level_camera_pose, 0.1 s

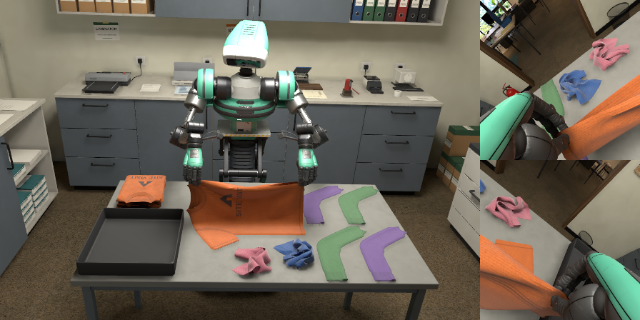R -146 820 1469, 0 100 0, 3 0 -100, 0, tips 16 43 122, 20 59 125, 4 58 125, -12 53 122, -28 55 109. L 281 819 1489, -1 100 0, -3 0 100, 0, tips 17 -45 122, 21 -60 126, 5 -58 125, -12 -53 122, -28 -55 109. Base. Camera 1012, 1 44 90, 100 -3 0
R463705617500600500503500400000t500500500i500500500m500500500r500500500l500500500 L570705622499600500497500600000t500500500i500500500m500500500r500500500l500500500 B500500500

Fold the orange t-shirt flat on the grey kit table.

Rt503524488i500483494m501492497 Lt502479489i499518493m500509496
